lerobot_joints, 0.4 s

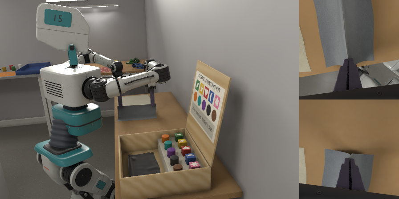R joints 100 34 -98 91 -82 87 100, 499 -163 68, 0 0 -100, -70 -72 0, 2. L joints 106 11 -98 106 -77 81 50, 350 -19 69, 0 0 -100, -69 -73 0, 2. Torso joints 267. Base. Camera -664 -1212 642, 69 64 -33, 66 -75 -5
{"right_j1.pos": 100.2, "right_j2.pos": 34.4, "right_j3.pos": -98.1, "right_j4.pos": 91.1, "right_j5.pos": -81.8, "right_j6.pos": 87.5, "right_j7.pos": 99.9, "right_grip.pos": 2, "left_j1.pos": 105.5, "left_j2.pos": 10.6, "left_j3.pos": -98.3, "left_j4.pos": 106.2, "left_j5.pos": -76.7, "left_j6.pos": 80.7, "left_j7.pos": 50.0, "left_grip.pos": 2, "t1.pos": 267.2, "forward.pos": 0.0, "left.pos": 0.0, "turn_left.pos": 0.0}

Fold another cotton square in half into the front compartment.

{"right_j1.pos": 104.8, "right_j2.pos": 33.3, "right_j3.pos": -95.2, "right_j4.pos": 88.4, "right_j5.pos": -77.8, "right_j6.pos": 93.6, "right_j7.pos": 98.4, "right_grip.pos": 4, "left_j1.pos": 110.0, "left_j2.pos": 11.1, "left_j3.pos": -93.2, "left_j4.pos": 104.1, "left_j5.pos": -70.6, "left_j6.pos": 86.1, "left_j7.pos": 48.4, "left_grip.pos": 0, "t1.pos": 267.2, "forward.pos": 0.0, "left.pos": 0.0, "turn_left.pos": 0.0}
